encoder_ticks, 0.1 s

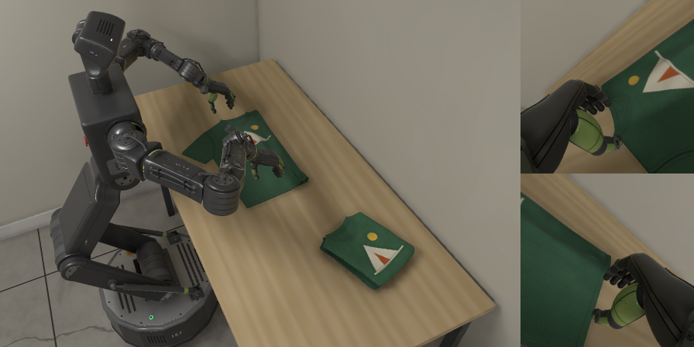R joints 94 61 -110 126 43 -63 79, 452 -221 100, 1 1 -100, 100 1 1, 52, tips 15 13 125, 21 80 126, 4 80 126, -13 80 122, -27 83 109. L joints 71 58 -84 127 40 -76 75, 448 194 99, 1 -1 -100, -100 -1 -1, 52, tips 15 -13 125, 21 -80 125, 4 -80 125, -12 -81 122, -28 -83 110. Torso joints 409. Base. Camera -5 -1287 1261, 27 65 -71, 91 -41 -3
3113,2743,799,3483,2540,1326,2950,52,15,13,125,21,80,126,4,80,126,-13,80,122,-27,83,109,2853,2705,1097,3494,2501,1186,2900,52,15,-13,125,21,-80,125,4,-80,125,-12,-81,122,-28,-83,110,409,0,0,2048

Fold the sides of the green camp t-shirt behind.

3081,2752,770,3504,2474,1336,2993,52,15,13,125,21,80,126,4,80,126,-12,81,122,-27,83,109,2810,2705,1077,3515,2440,1191,2936,52,15,-13,125,21,-81,125,4,-80,125,-12,-80,122,-27,-82,109,409,0,0,2048
